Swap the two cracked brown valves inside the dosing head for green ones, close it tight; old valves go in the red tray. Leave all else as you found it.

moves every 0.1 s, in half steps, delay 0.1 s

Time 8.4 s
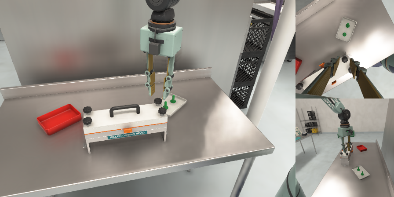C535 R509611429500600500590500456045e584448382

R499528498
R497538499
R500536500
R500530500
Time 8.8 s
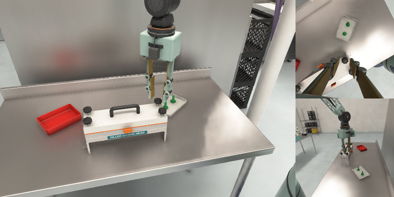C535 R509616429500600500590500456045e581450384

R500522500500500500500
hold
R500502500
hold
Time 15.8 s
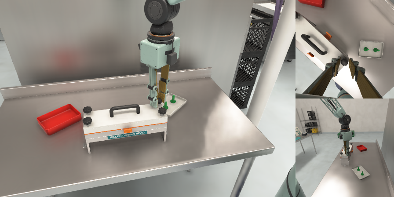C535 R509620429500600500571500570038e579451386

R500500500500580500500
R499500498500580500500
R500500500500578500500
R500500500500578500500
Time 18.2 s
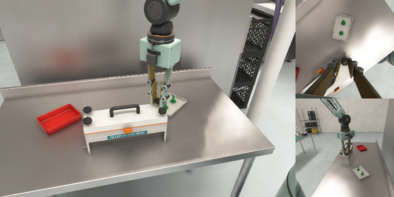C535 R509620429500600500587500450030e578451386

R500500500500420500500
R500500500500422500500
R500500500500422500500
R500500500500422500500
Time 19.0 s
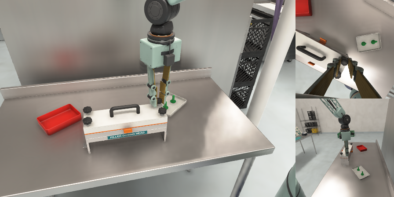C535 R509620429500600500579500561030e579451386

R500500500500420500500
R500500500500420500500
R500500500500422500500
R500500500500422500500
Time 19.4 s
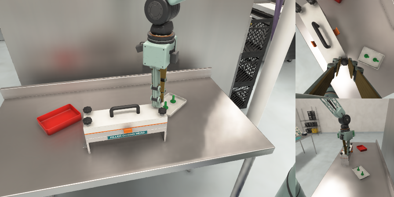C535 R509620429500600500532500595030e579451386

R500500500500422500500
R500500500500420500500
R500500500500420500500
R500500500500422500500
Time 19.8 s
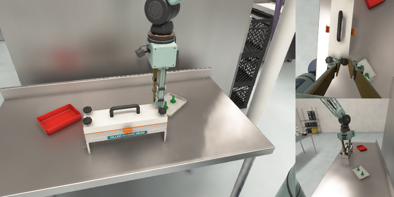C535 R509620429500600500474500597030e579451386

R500500500500422500500
R500500500500422500500
R500500500500422500500
R500500500500422500500
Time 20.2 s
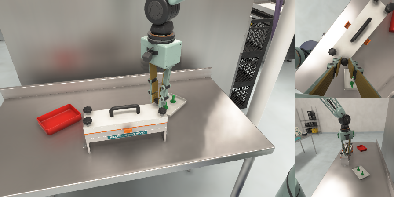C535 R509620429500600500425500566030e579451386

R500500500500420500500
R500500500500420500500
R500500500500422500500
R500500500500422500500
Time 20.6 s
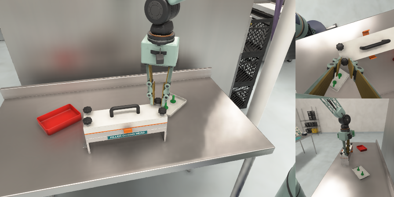C535 R509620429500600500401500513030e579451386

R500500500500422500500
R500500500500420500500
R500500500500420500500
R500500500500426500500
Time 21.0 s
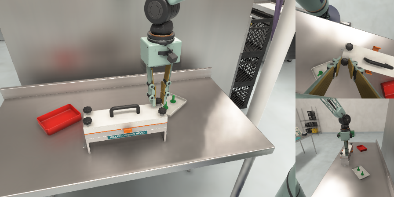C535 R509620429500600500410500456030e579451386

R500500500500454500500
hold
hold
hold
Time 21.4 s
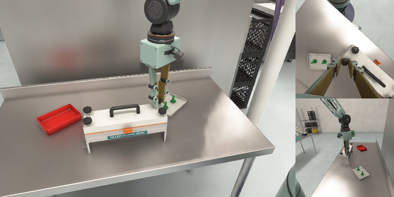C535 R509620429500600500431500428030e579451386

R500500500500534500510
R500500500500568500508
R500500500500582500500
R500500500500584500500
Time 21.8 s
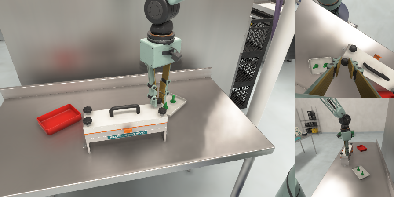C535 R509620429500600500416500446031e579451386

R500500500500584500500
R500500500500582500500
R500500500500582500500
R500500500500582500500
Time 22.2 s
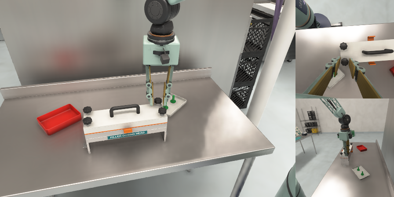C535 R509620429500600500400500506038e579451386

R500500500500582500500
R500500500500582500500
R500500500500582500500
R500500500500582500500
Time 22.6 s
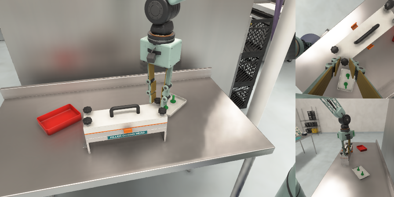C535 R509620429500600500422500562038e579451386

R500500500500582500500
R500500500500582500500
R500500500500582500500
R500500500500582500500
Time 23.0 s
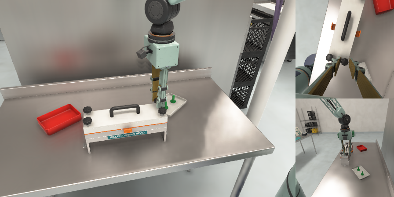C535 R509620429500600500472500596038e579451386

R500500500500582500500
R500500500500582500500
R500500500500582500500
R500500500500582500500
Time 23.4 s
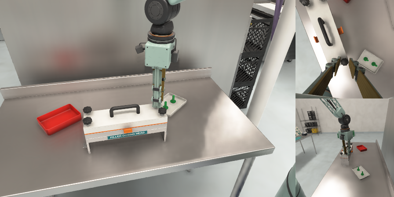C535 R509620429500600500532500595038e579451385

R500500500500584500500
R500500500498584501500
R500500500498582501500
R500500500500582500500
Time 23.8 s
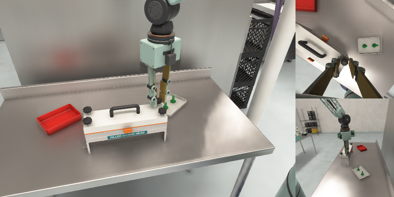C535 R509620429500600500581500558038e579451386

R499500498500582500500
R500500500500582500500
R500500500500582500500
R500500500500582500500
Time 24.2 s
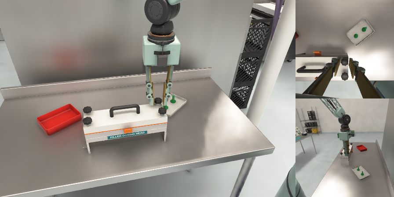C535 R509620429500600500600500501038e579451386

R500500500500582500500
R500500500500582500500
R500500500500582500500
R500500500500582500500
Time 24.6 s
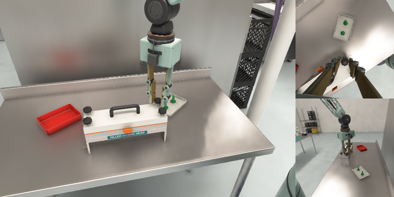C535 R509620429500600500582500443038e579451386

R500500500500582500500
R500500500500582500500
R500500500500582500500
R500500500500570500462
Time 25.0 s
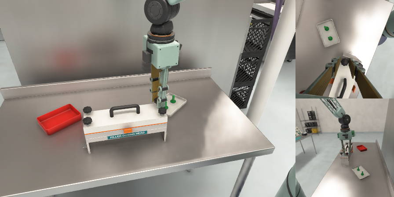C535 R509620429500600500534500406038e579451386

R500500500500514500500
R500498500500452500500
R500498500500422500500
R500498500500416500500
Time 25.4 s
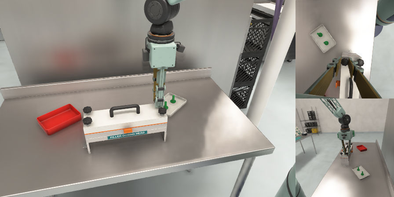C535 R509620429500600500522500402030e579451386

R500498500500416500500
R500498500500418500500
R500498500500418500500
R500498500500418500500
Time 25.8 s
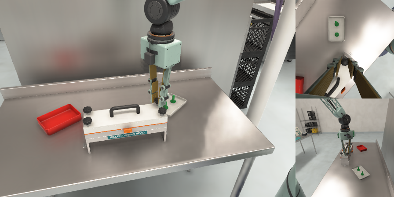C535 R509620429500600500574500433030e579451386

R500498500500418500500
R500498500500418500500
R500498500500418500500
R500498500500418500500
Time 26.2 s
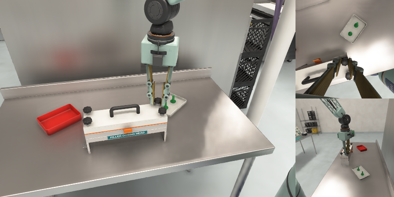C535 R509620429500600500599500489030e579451386

R500498500500418500500
R500498500500418500500
R500498500500416500500
R500498500500416500500
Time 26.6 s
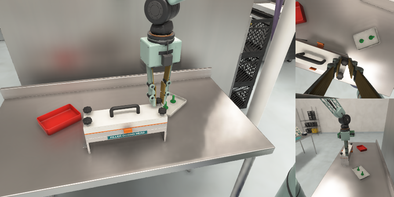C535 R509620429500600500588500548030e579451386

R500498500500418500500
R500498500500418500500
R500498500500418500500
R500498500500418500500
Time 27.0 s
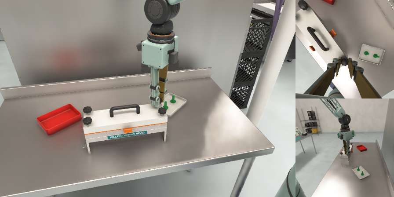C535 R509620429500600500544500590030e579451386

R500498500500418500500
R500498500500418500500
R500498500500416500500
R500498500500416500500
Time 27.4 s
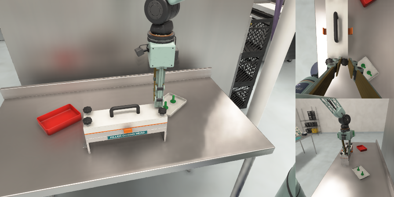C535 R509620429500600500484500599030e579451386

R500498500500418500500
R500498500500418500500
R500498500500418500500
R500498500500418500500
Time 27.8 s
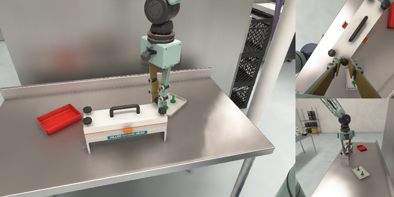C535 R509620429500600500430500571030e579451386

R500498500500418500500
R501498502500418500500
R501498502500418500500
R500498500500418500500
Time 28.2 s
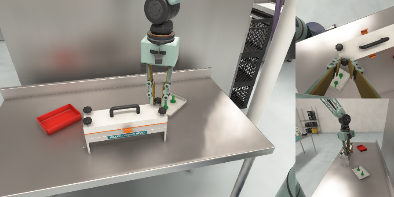C535 R509620429500600500402500518030e579451386

R500498500500418500500
R500498500500416500500
R500498500500416500500
R500498500500424500500
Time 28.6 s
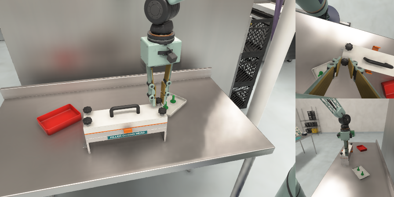C535 R509620429500600500409500457030e579451386

R500498500500452500500
hold
R500498500500498500500
hold
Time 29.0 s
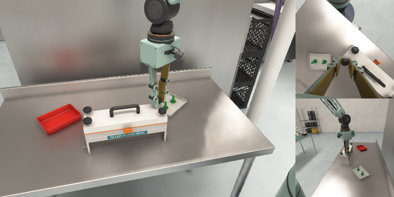C535 R509620429500600500431500428030e579451386

R500498500500506500510
R500500500500534500508
R500500500500564500500
R500500500500580500500
